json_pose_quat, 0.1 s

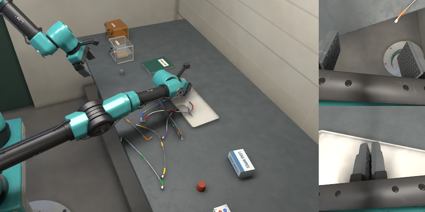R 954 120 43, 79 25 -56, 42 -88 21, 5. L 499 217 194, 48 0 -88, -36 -91 -20, 94. Camera 429 -876 953, 26 68 -69, 95 -32 4
{"right": {"position": [0.954, 0.120, 0.043], "rotation": [0.012, -0.850, -0.240, -0.469], "gripper": 0.005}, "left": {"position": [0.499, 0.217, 0.194], "rotation": [0.052, -0.947, 0.205, -0.241], "gripper": 0.094}}

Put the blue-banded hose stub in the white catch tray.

{"right": {"position": [0.954, 0.120, 0.042], "gripper": 0.026}}
